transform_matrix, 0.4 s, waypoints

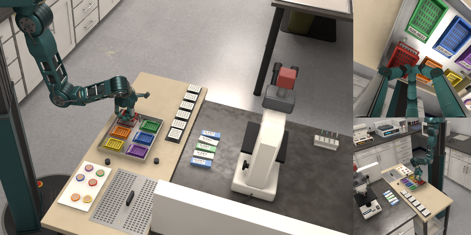R 401 -64 945, 0 0 -100, -48 -87 0, 0, tips 0 -11 151, 6 4 150, -6 3 151. Base. Camera 240 -1376 2136, 22 72 -66, 97 -22 8
matrix: 0.875 -0.485 -0.002 0.401 -0.485 -0.875 0.001 -0.064 -0.002 0.000 -1.000 0.945; gripper: 0.000; thumb: 0.000 -0.011 0.151; index: 0.006 0.004 0.150; middle: -0.006 0.003 0.151
base: 0.000 0.000 0.000

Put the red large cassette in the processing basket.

matrix: 0.879 -0.477 -0.002 0.400 -0.477 -0.879 0.001 -0.063 -0.002 0.000 -1.000 0.935; gripper: 0.018; thumb: -0.001 0.016 0.133; index: -0.008 -0.011 0.138; middle: 0.015 -0.020 0.130
